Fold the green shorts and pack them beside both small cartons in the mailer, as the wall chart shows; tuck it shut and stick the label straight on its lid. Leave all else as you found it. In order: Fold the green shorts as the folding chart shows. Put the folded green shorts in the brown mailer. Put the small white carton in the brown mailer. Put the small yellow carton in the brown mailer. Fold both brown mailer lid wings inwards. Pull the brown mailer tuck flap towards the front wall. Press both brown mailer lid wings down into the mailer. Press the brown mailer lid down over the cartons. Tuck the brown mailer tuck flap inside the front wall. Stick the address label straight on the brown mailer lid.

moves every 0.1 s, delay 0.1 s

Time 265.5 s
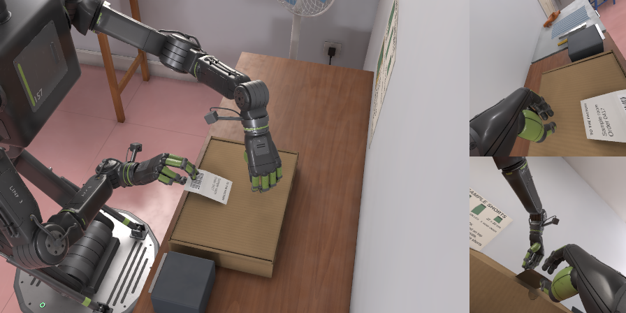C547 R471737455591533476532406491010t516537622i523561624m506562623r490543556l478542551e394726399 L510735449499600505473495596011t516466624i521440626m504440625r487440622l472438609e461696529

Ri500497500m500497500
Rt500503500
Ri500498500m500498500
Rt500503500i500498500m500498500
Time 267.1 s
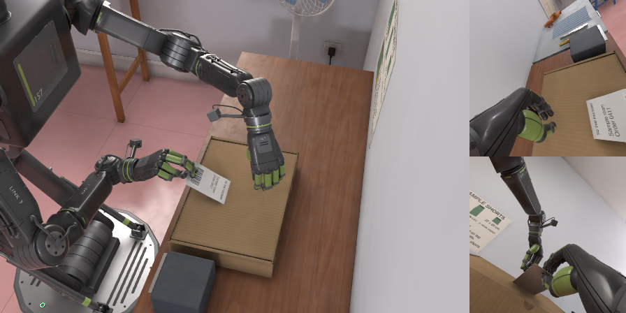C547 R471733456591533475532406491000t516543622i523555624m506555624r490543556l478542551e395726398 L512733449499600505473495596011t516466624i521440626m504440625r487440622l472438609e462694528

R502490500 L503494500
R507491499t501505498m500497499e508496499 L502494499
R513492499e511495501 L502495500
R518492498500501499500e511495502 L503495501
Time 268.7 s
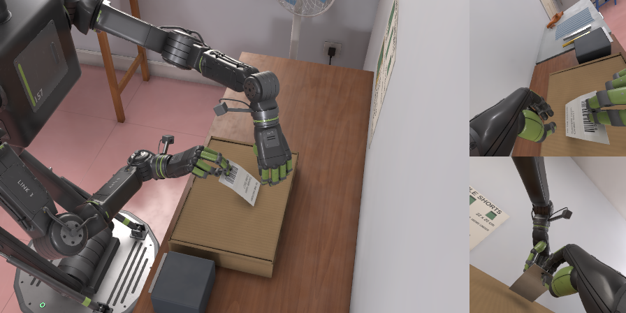C547 R493728452590533472531405490000t516543622i523554624m507555624r490543556l478542551e405721402 L516729449499600505473495596011t516466624i521440626m504440625r487440622l472438609e463690526

R500499500
hold
hold
R499500500
R499502500 L499500500
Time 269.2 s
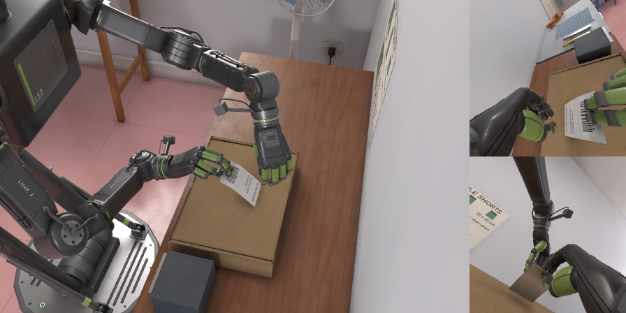C547 R493728452590533472531405490000t516543622i523554624m507555624r490543556l478542551e405721402 L516729449499600505473495596011t516466624i521440626m504440625r487440622l472438609e463690526

R499503500 L498501500
R499503500 L497501500
R499504500 L497501501
R499505500 L497502501
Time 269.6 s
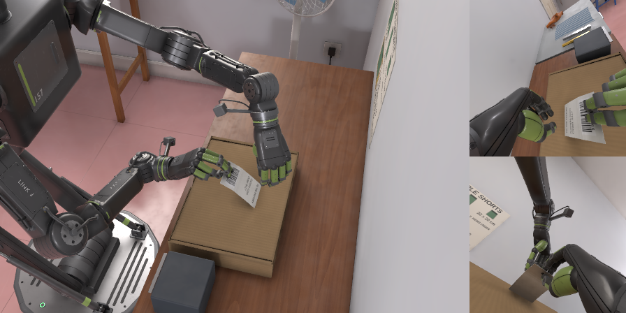C547 R493730452590533473531405490000t516543622i523554624m507555624r490543556l478542551e405722402 L515730449499600505473495596011t516466624i521440626m504440625r487440622l472438609e463691527

R498505500 L496504501
R497506501 L495505501
R496507501m499497499 L494506501
R496507501 L493506501
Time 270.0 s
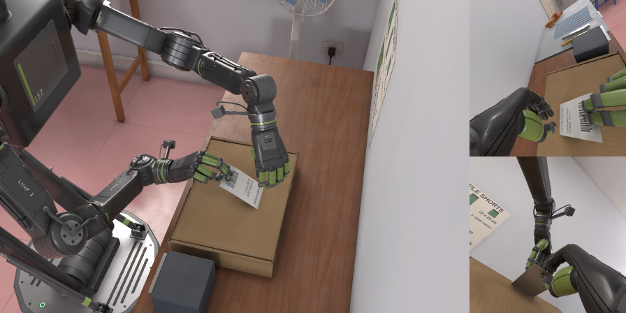C547 R493733452590533473531405490000t516543622i523554624m507555624r490543556l478542551e404723403 L514732450499600505473495596011t516466624i521440626m504440625r487440622l472438609e462693528

R496508501e501500502 L492507501
R496508501 L491509501
R497506501 L492509501
R497504500 L494507501
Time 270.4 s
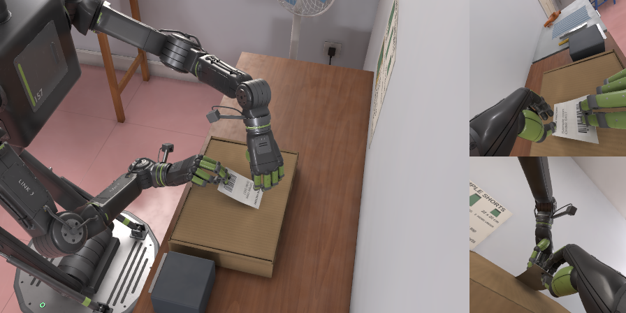C547 R492737453591532473531405490000t516543622i523554624m506555624r490543556l478542551e404723404 L511735450499600505473495596011t516466624i521440626m504440625r487440622l472438609e461696529

R498501500 L495505501
L496504501
L497502500
L498501500
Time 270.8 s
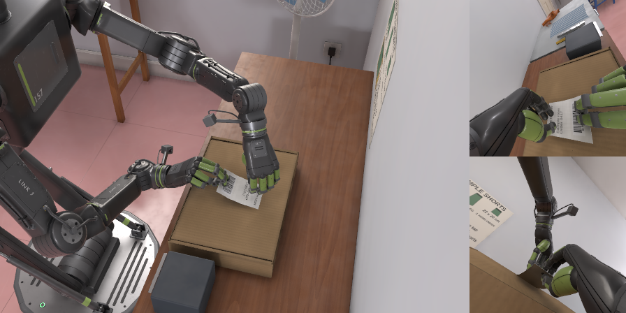C547 R491738453590533473531405490000t516543622i523554624m506555624r490543556l478542551e404723404 L509739450499600505473495596011t516466624i521440626m504440625r487440622l472438609e460698530

hold
R499499500 L499500500
hold
hold
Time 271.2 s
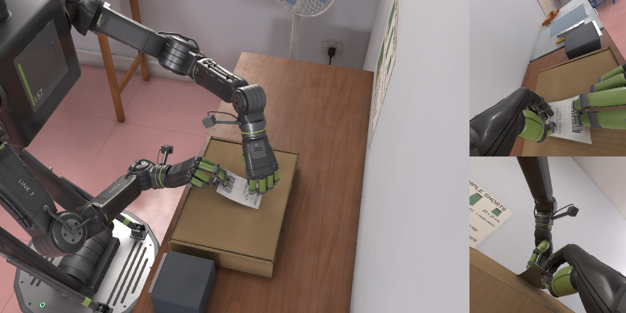C547 R491738453590533473531405490000t516543622i523554624m506555624r490543556l478542551e404723404 L509739450499600505473495596011t516466624i521440626m504440625r487440622l472438609e460698531

L499501500
L499504500
L498506500
L499505501
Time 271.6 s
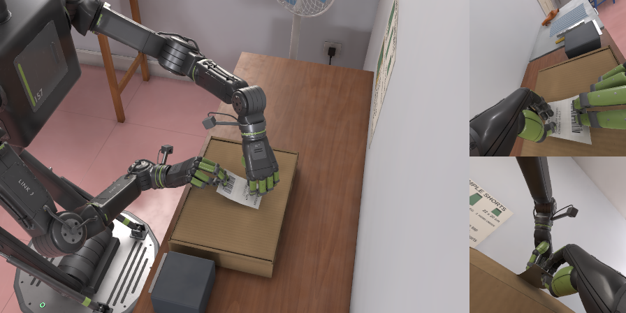C547 R491738453590533473531405490000t516543622i523554624m506555624r490543556l478542551e404723404 L509741450499600505473495596011t516466624i521440626m504440625r487440622l472438609e459699530

L499504501
L499504500
L499503500e501498500
L499503501
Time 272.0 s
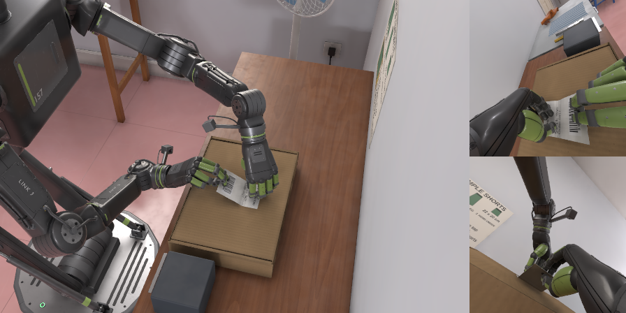C547 R491738453590533473531405490000t516543622i523554624m506555624r490543556l478542551e404723404 L509743450499600505473495596010t516466624i521441625m504440625r487440622l472438609e459699530

L499504501
hold
L499504502
Li500497501
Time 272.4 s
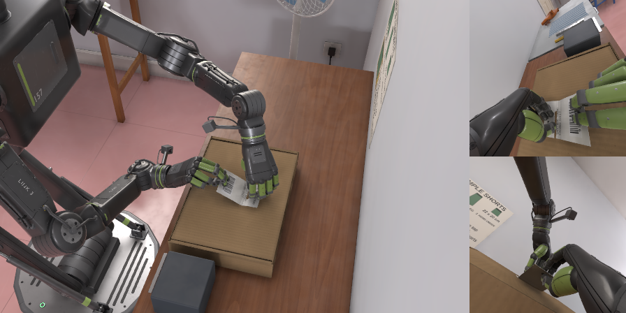C547 R491738453590533473531405490000t516543622i523554624m506555624r490543556l478542551e404723404 L509743450499600504473496596009t516466624i521442625m504441625r487440622l472438609e459699530

hold
hold
hold
Rt500503499i499498499m500499499 Li500496501
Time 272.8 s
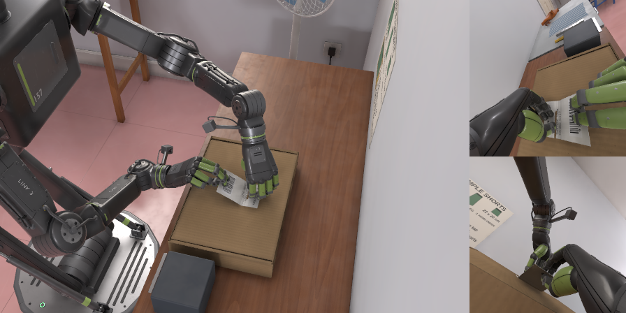C547 R491738453590533473531405490000t516543622i523554624m506555624r490543556l478542551e404723404 L509743450499600504473496596009t516466624i521442625m504441625r487440622l472438609e459699530

Rt499500500i500499500m500499500
Rt500498500i500502500m500502500 Lm500500501
Rt500496500i500505500m500504500 Li500495501
Rt500492501i500507500m500508500r500499502l500499501
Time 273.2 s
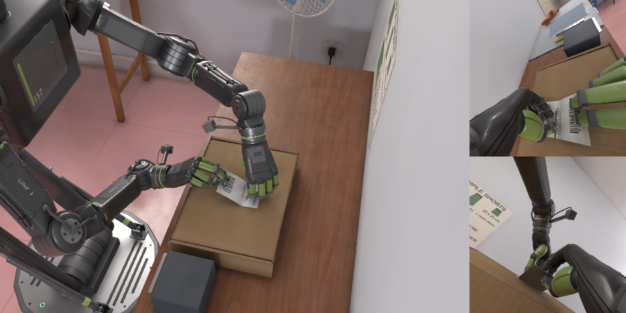C547 R491738453590533473531405490000t516541622i523555624m506556624r490543556l478542551e404723404 L509743450499600504473496596009t516466624i521442625m504441625r487440622l472438609e459699530

Rt499489502i500507501m500507501r500500504l501497503
Rt499488502r500499504l500499504
Rt499489502i500503501r500497504l501499503 Lm500499501
Rt499492501r500498504 Li500496502
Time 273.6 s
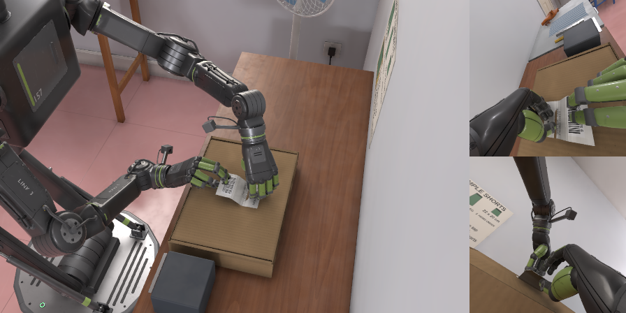C547 R491738453590533473531405490018t516530624i523563625m506563625r490542560l478540554e404723404 L509743450499600504473496596010t516466624i521441625m504441625r487440622l472438609e459699530

Rr500499505l500501503
Rt499498500m500501500l500500503 Li501496502
Rt499500500l500500503
Rt499502500r500500501
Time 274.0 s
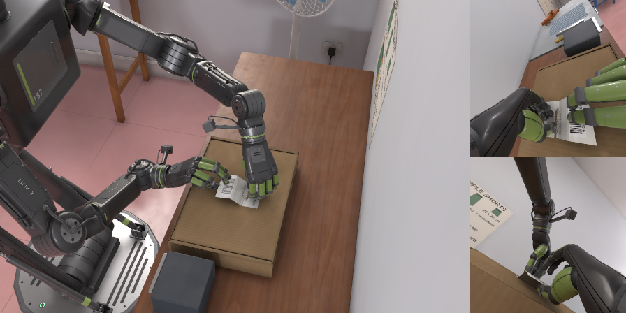C547 R491738453590533473531405490025t515524625i523564625m506564625r490540565l478540558e404723404 L509743450499600504473496596010t516466624i521441626m504441626r487440622l472438609e459699530

R499499500t499503500
R497498500t499503500l501500501 Li500495501
R496498501t499503500
R495499501 Lm500499500
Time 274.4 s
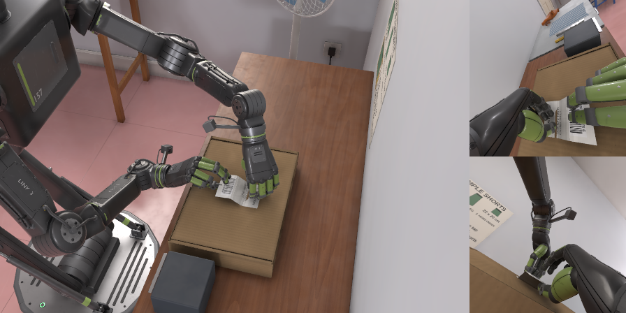C547 R491738453590533473531405490023t515526625i523564625m506564625r490540566l478539559e404723404 L509743450499600504473496596010t516466624i521441626m504441626r487440622l472438609e459699530

R495499501t499502500 Li500495501
R494498501
R493498502t499503499 Li500495501
R492499503
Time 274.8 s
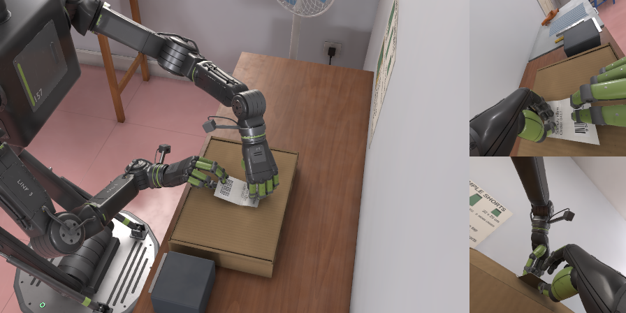C547 R489738453590533472531405490022t515527625i523564625m506564625r490540566l479539559e402724404 L509743450499600504473496596010t516466624i521441625m504441625r487440622l472438609e459699530

R492499504 Lm500498500
Rt500503499
Rt500504499
Li500494502m500499501
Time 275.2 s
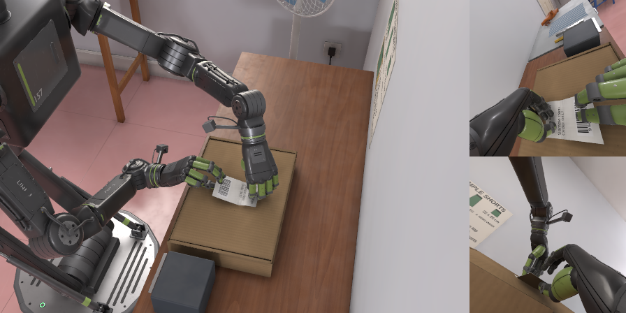C547 R487738453590532472531405490021t514528625i523564625m506564625r490540566l479539559e402724404 L509743450499600504473496596010t516466624i521442625m504440625r487440622l472438609e459699531

hold
Li500493502
Rt501502499 L499505502
R499499502t501500500
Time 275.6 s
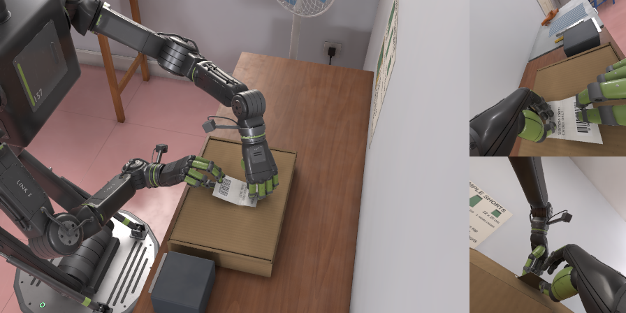C547 R487737454591532472531405490018t514531624i523564625m506564625r490540566l479539559e402724404 L509743450499600504473496596010t516466624i521441625m504439625r487440622l472438609e459699531

R499499502t501498500 L500506501
R498499502 Lm500501500
R497499502
R497500502 Li499493502
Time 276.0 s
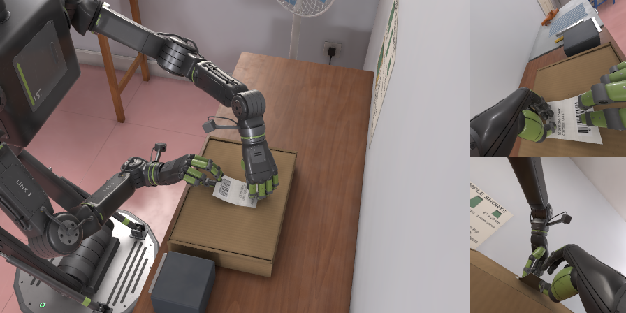C547 R486737455590533472531405490020t515529624i523564625m506564625r490540566l479539559e402724404 L509743450499600504473496596010t516466624i521441625m504440625r487440622l472438609e459699530

R497500501 Lm500500501
R496499501 Li500492502
R496499501
hold
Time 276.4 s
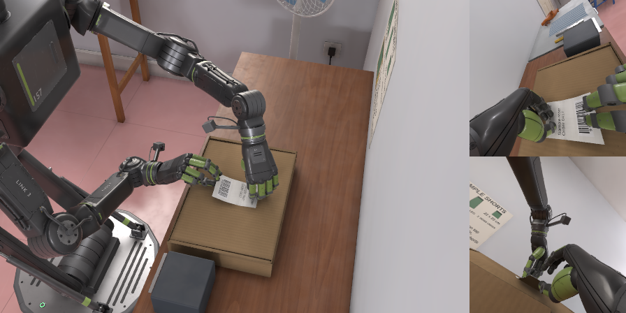C547 R485737455590533473531405490020t515529624i523564625m506564625r490540566l479539559e401725404 L509743450499600504473496596010t516466624i521441625m504441625r487440622l472438609e459699530

R499499500
R499499500 Li500492502
Li500491502
Lm500499501
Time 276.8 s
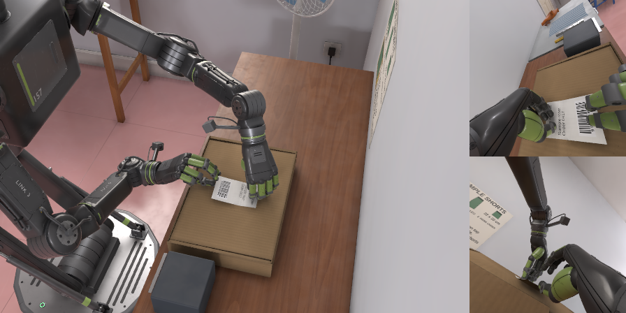C547 R484737455590533472531405490020t515529624i523564625m506564625r490540566l479539559e401725404 L509743450499600504473496596010t516466624i521441625m504441625r487440622l472438609e459699530

R499499500
R498499501 Li501491502
R497499501 Lm500498501
R496499501 Lm499498500
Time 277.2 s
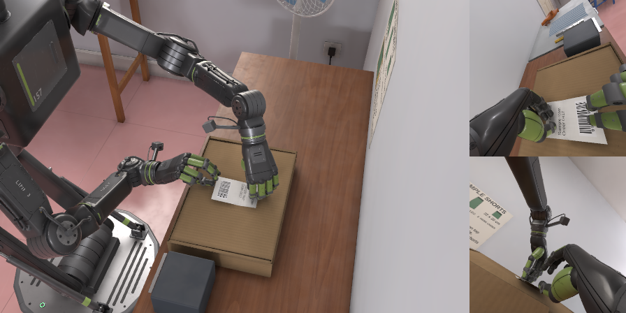C547 R484737456590533472531405490020t515529624i523564625m506564625r490540566l479539559e401725404 L509743450499600504473496596010t516466624i521441625m504441625r487440622l472438609e459699530

R496500501
R496500501
R495499501
R495499500
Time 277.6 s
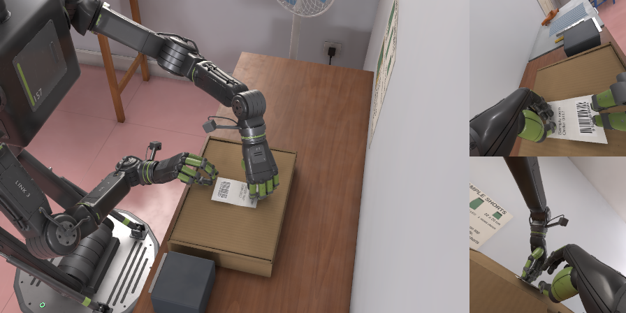C547 R482737456590533473531405490020t515529624i523564625m506564625r490540566l479539559e400726404 L509743450499600504473496596011t516466624i521440625m503440625r487440622l472438609e459699530

R496499500
Lm501500501
hold
hold
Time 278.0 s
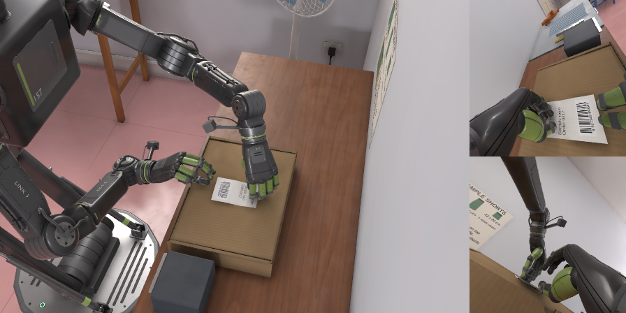C547 R481737456590533473531405490020t515529624i523564625m506564625r490540566l479539559e399726404 L509743450499600504473496596011t516466624i521440625m504440625r487440622l472438609e459699530

hold
R498499500i500501500 L498503502
R495498499t500499500i500502500m500501500 L498500502i500492502
R493496499500499501500 L498497501
